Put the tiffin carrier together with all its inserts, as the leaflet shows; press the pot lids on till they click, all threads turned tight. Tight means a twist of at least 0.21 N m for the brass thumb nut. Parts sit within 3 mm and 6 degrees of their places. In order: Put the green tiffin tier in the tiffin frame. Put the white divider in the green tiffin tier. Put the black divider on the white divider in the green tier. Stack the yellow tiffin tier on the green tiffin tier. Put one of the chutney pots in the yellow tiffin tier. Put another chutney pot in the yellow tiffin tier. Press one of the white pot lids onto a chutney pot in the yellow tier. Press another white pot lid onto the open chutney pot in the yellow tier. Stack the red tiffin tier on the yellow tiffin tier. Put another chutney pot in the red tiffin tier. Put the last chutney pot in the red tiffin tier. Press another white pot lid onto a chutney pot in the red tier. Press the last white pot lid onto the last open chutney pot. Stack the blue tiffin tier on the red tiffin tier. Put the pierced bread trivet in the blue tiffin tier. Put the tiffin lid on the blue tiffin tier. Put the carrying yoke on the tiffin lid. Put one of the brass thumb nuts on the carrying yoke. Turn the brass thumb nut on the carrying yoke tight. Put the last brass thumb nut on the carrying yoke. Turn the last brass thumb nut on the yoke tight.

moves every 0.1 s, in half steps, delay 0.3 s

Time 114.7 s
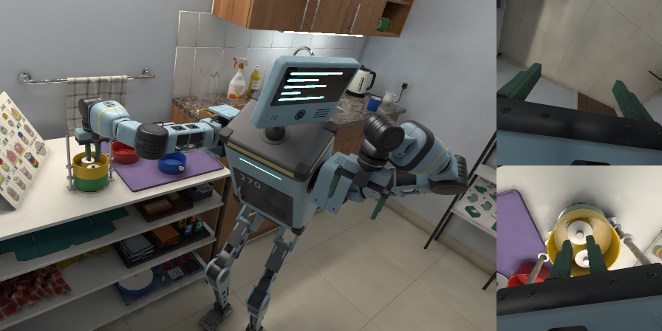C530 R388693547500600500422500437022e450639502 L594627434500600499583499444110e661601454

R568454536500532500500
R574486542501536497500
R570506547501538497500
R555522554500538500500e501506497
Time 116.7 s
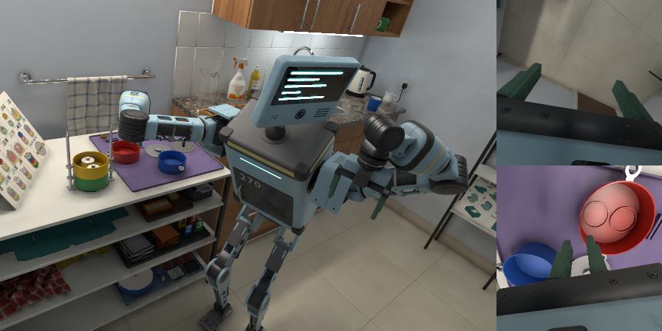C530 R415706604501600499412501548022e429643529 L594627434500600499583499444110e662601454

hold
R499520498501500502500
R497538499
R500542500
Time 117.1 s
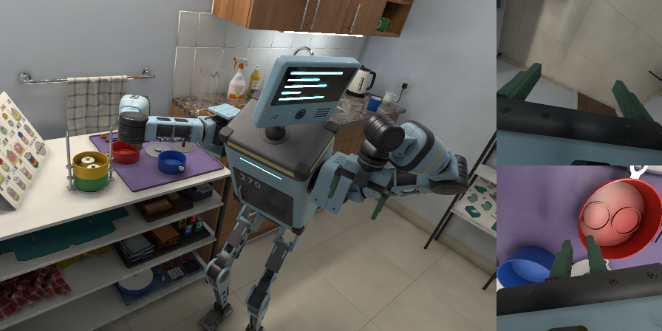C530 R415709604501600500412501548022e428645529 L594627434500600499583499444110e662601454

R500538500
R500532500
R500524500
R500512500
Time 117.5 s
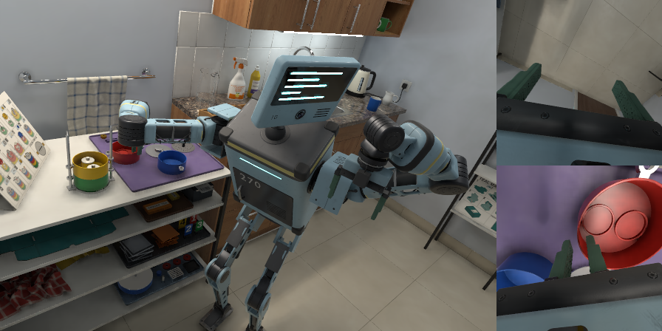C530 R415716604500600500412500548022e428648529 L594627434500600499583499444110e662601454

hold
hold
R500500500500500500478
hold
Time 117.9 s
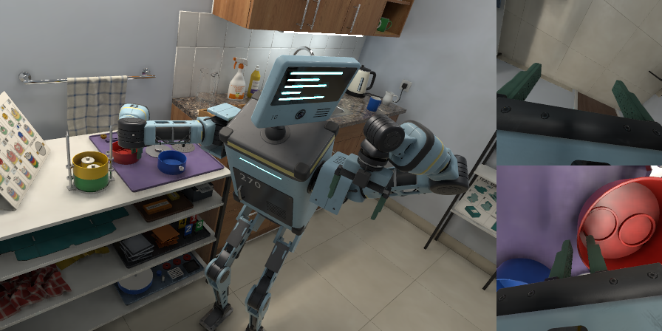C530 R415721604500600500412500548022e428650529 L594627434500600499583499444110e662601454

hold
hold
hold
hold
R499470498
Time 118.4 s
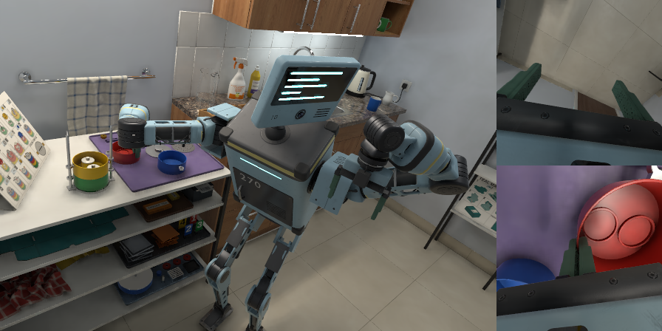C530 R415721604500600500412500548003e428650529 L594627434500600499583499444110e662601454

R499436494
R496410486
R495398480
R493392476
R492392475e518448480
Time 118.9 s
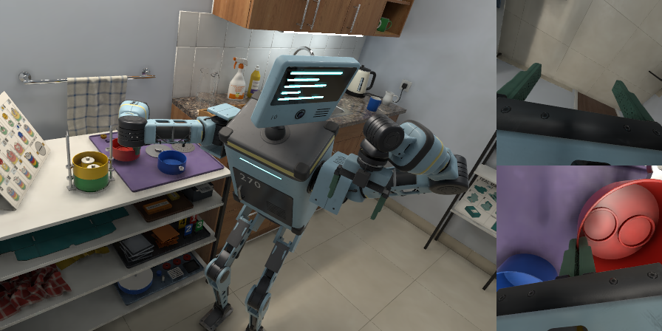C530 R415714603500600500412500548003e428647528 L593627434501600499583499444110e662601454

R491394473e520448483 Le498498501
R491394473e521452485
R492394470e522454487
R490396464e525452487
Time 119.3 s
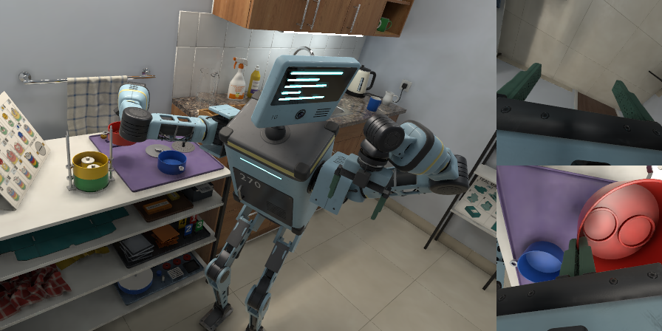C530 R413691598500600500412500548003e432637523 L594627434501600499583499444110e662601454

R485406451e539440479
R481420437e554430473
R477434418e559444465
R473454407e553474460
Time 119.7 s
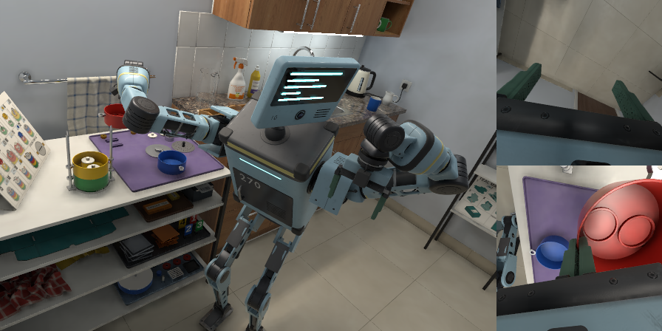C530 R411668591500600500412500548003e437626520 L594626434500600499583499444110e661601455

R470476399e551484461
R468490396e547496461
R469496393e537508464
R470506399e538496473
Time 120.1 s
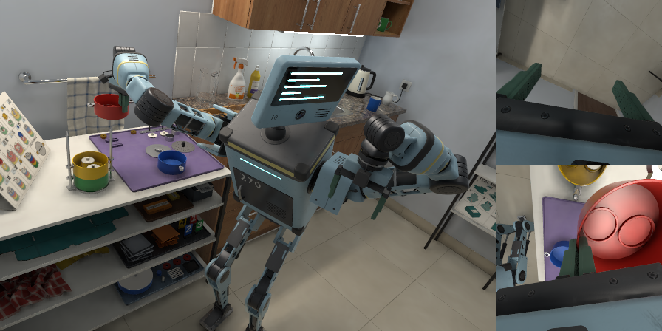C530 R406653574500600500412500548003e449616513 L594627434501600499583499444110e662601455

R478532423e528506477
R487556454e512528477
R493562481e503530482
R497548495
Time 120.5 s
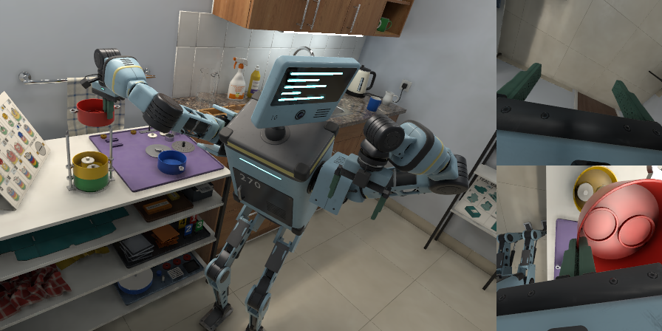C530 R399653552501600500412500548003e458615505 L594627434501600499583499444110e661601455

R500526500
hold
hold
hold
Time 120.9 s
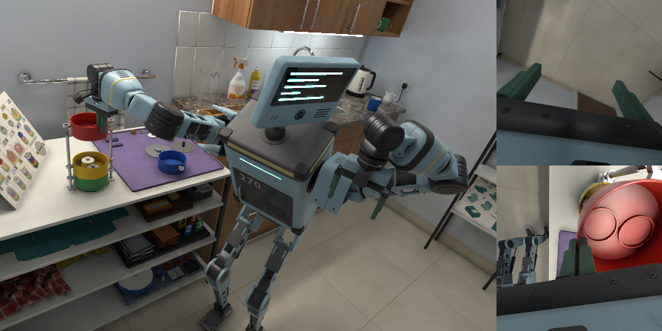C530 R397665545500600500412500548003e459621501 L593627434501600499583499444110e661601455

R501508502500498500500
R501518502500496500500
R498522501
R498522501
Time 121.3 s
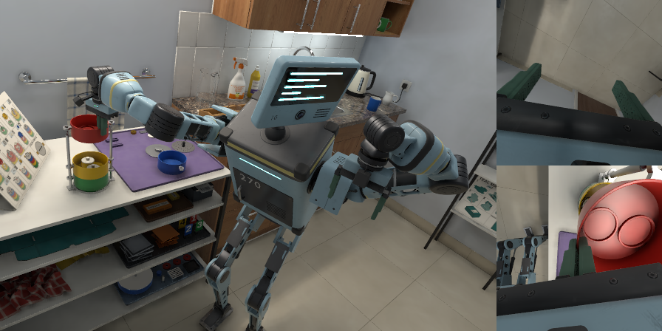C530 R397666545500600500412500548003e459621501 L594627434500600499583499444110e662601455

R500522500501500502500
R502520499
hold
R500502500
